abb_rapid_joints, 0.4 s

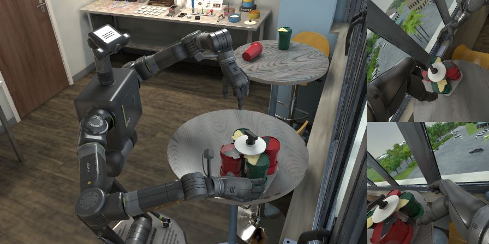R joints 66 67 -54 89 106 -41 42, 574 -304 1199, 19 83 -53, 98 -22 1, 92, tips 15 -7 124, 21 100 125, 4 100 126, -12 101 121, -28 101 104. L joints 115 12 -80 69 98 -77 17, 506 -60 1339, -1 0 -100, -69 72 0, 48, tips 15 -4 124, 15 -90 126, 6 -43 75, -10 -40 66, -21 -39 60. Torso joints 393. Base. Camera 591 -1115 2014, -21 78 -59, 98 21 -6
T_ROB_R: MoveAbsJ [65.7,67.3,-54.3,89.0,105.5,-41.3,41.8], vmax, fine, tool0;
T_ROB_R: g_MoveTo 91.9;
T_ROB_R: Set_thumb [15.2,-6.9,124.3];
T_ROB_R: Set_index [21.4,100.0,125.5];
T_ROB_R: Set_middle [4.1,100.1,125.6];
T_ROB_R: Set_ring [-12.1,100.6,121.3];
T_ROB_R: Set_little [-28.1,100.5,104.4];
T_ROB_L: MoveAbsJ [115.0,11.6,-79.6,69.3,98.4,-76.7,16.7], vmax, fine, tool0;
T_ROB_L: g_MoveTo 47.9;
T_ROB_L: Set_thumb [15.2,-3.6,124.4];
T_ROB_L: Set_index [15.3,-89.8,125.6];
T_ROB_L: Set_middle [6.3,-43.1,74.5];
T_ROB_L: Set_ring [-9.7,-40.4,66.3];
T_ROB_L: Set_little [-21.5,-39.0,59.7];
Set_torso [392.9];
Set_base [0.0,0.0,0.0];

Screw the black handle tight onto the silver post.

Stop;
